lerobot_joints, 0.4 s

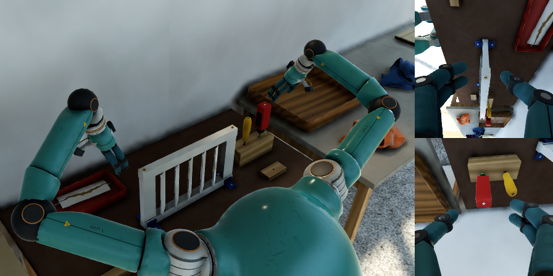R joints 98 107 -59 89 -75 79 95, 531 -507 1071, 43 5 -90, -8 100 2, 75, tips 0 -47 145, 12 46 147, -12 46 147. L joints 112 79 -53 102 -62 97 61, 472 198 1097, 4 -31 -95, 100 8 1, 48, tips 0 33 145, 12 -32 146, -12 -32 146. Torso joints 406. Base. Camera -460 610 1935, 63 -50 -60, -59 -81 6
{"right_j1.pos": 98.4, "right_j2.pos": 107.5, "right_j3.pos": -59.4, "right_j4.pos": 88.8, "right_j5.pos": -75.1, "right_j6.pos": 78.7, "right_j7.pos": 95.2, "right_grip.pos": 60, "right_thumb_x.pos": 0.0, "right_thumb_y.pos": -47.0, "right_thumb_z.pos": 145.3, "right_index_x.pos": 11.5, "right_index_y.pos": 45.6, "right_index_z.pos": 146.8, "right_middle_x.pos": -11.5, "right_middle_y.pos": 45.6, "right_middle_z.pos": 146.5, "left_j1.pos": 111.7, "left_j2.pos": 79.4, "left_j3.pos": -52.9, "left_j4.pos": 101.6, "left_j5.pos": -62.1, "left_j6.pos": 97.1, "left_j7.pos": 61.0, "left_grip.pos": 38, "left_thumb_x.pos": 0.0, "left_thumb_y.pos": 33.2, "left_thumb_z.pos": 145.5, "left_index_x.pos": 11.5, "left_index_y.pos": -32.2, "left_index_z.pos": 146.4, "left_middle_x.pos": -11.5, "left_middle_y.pos": -32.0, "left_middle_z.pos": 146.3, "t1.pos": 406.2, "forward.pos": 0.0, "left.pos": 0.0, "turn_left.pos": 0.0}

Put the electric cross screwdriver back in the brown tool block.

{"done": true}
